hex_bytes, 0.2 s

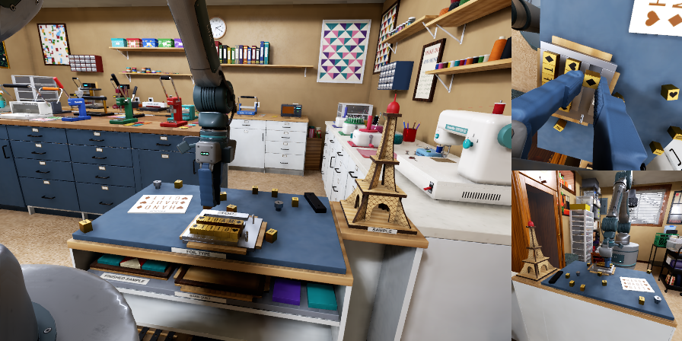R -98 267 601, -1 100 -10, 16 10 98, 21. Base. Camera 340, 1 30 96, 100 -3 0

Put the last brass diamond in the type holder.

80E811883800800800C88800800800
